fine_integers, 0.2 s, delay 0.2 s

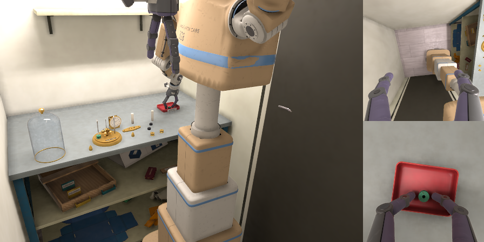R -117 -646 821, 6 -25 -97, -98 -21 -1, 34, tips 0 -26 146, 0 25 146. L 332 307 1368, 0 0 -100, 0 -100 0, 126, tips 0 75 146, 0 -74 147. Base. Camera 568 880 1507, -41 -81 -43, -90 44 4
-11744,-64576,82145,23051,-18690,3079,3428,0,-2568,14624,0,2520,14634,33182,30715,136818,-31412,-4,34,12610,0,7455,14602,0,-7401,14657,0,0,0

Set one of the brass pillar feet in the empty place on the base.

-10825,-62642,86121,24580,-16883,3231,3456,0,-2627,14621,0,2589,14632,33186,30673,136828,-31407,-4,31,12610,0,7455,14602,0,-7401,14657,-13,-26,-6
